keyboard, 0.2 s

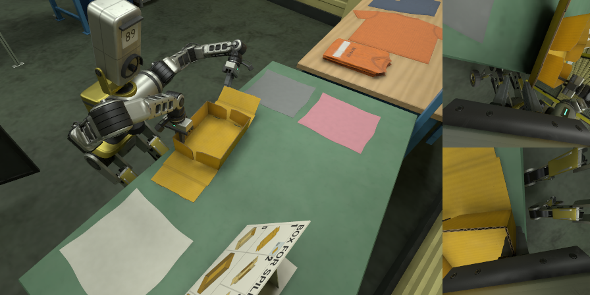R -153 783 710, 3 100 -2, -88 4 48, 2. L 39 756 1031, -28 71 -65, -28 -70 -65, 29. Base. Camera 1622, 1 76 65, 100 -2 0

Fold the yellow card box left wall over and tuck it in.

L> a2 r15 s9 e1
